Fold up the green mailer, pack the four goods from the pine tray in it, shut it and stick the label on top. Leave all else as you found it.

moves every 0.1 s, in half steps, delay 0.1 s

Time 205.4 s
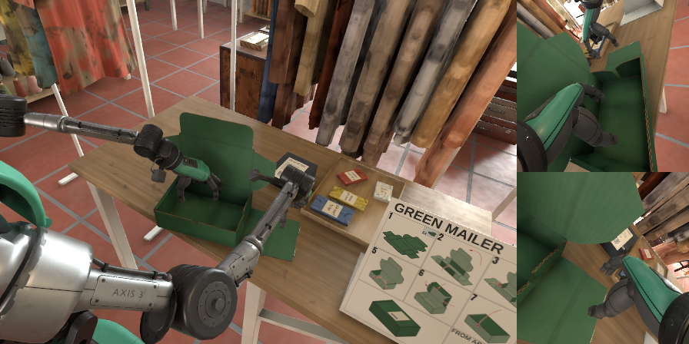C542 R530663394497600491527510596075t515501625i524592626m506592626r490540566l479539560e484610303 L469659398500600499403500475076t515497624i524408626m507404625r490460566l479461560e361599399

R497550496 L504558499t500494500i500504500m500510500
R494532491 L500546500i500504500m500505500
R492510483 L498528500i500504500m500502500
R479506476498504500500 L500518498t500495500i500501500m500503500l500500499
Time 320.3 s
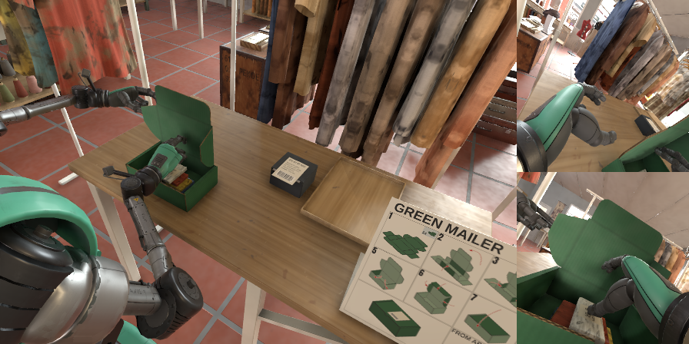C542 R444652439520564574533424556083t516502626i524600625m506600625r490540566l479539560e469637314 L413638488590520461459509409065t515493624i524413625m506413625r491460566l478461560e334612409

R502518500t498467488 L510506498478492480500e515528483
R502518500 L520506490482494483500e506528480
R504516499t497468487 L532506479489496488500e501530477
R504516499t497468487 L545500472495498495500e503530475
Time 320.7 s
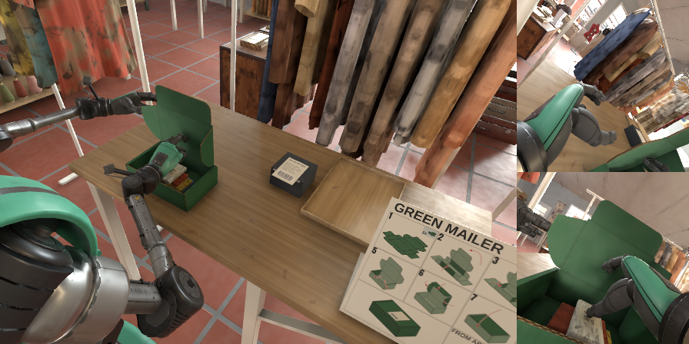C542 R444652440521564574533424556087t517498626i524600625m506600625r490540566l479539560e469637315 L417639487593502465465501407065t515493624i524413625m506413625r491460566l478461560e337618405

R504516499t496469487 L549500470e501524477
L530500479
Rt496472488 L511500494
Rm500502500
